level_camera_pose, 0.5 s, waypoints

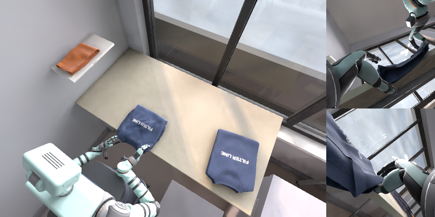R -149 1122 266, 56 70 45, 46 -71 53, 30, tips 13 17 105, 18 59 106, 3 60 105. L -376 1171 343, 91 9 40, -8 100 -4, 81, tips 13 10 103, 18 -87 105, 3 -89 105. Base. Camera 1151, -3 89 46, 100 3 0
R463781317556570545546429553030t500500500i500500500m500500500 L406793336591509540492600496081t500500500i500500500m500500500 B500500500

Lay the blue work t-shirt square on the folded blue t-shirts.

R462782316555574538549434557015t500509499i500492499m500494499 L407794337591509540492600496081t500501500i500499499
